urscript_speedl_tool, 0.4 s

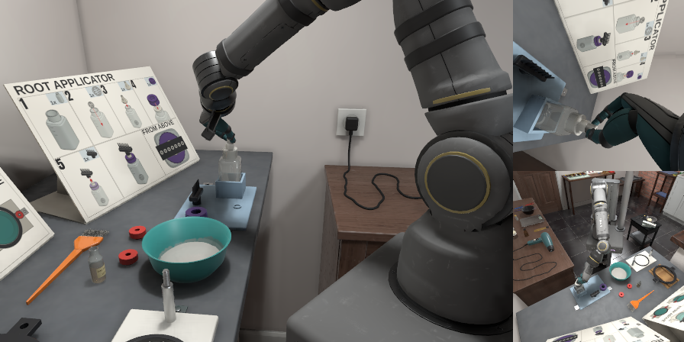R -61 216 771, 47 74 47, -71 0 70, 1, tips 14 30 104, 14 49 105, 6 37 53. Base. Camera 357, 0 36 93, 100 0 0

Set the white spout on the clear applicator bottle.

speedl(in_tool([0.000, 0.000, 0.000, 0.00, 0.00, 0.00]), a=5)
rq_move(255)
set_thumb([0.000, 0.000, 0.000])
set_index([0.000, 0.000, 0.000])
set_middle([0.000, 0.000, 0.000])
set_base([0.000, 0.000, 0.000])
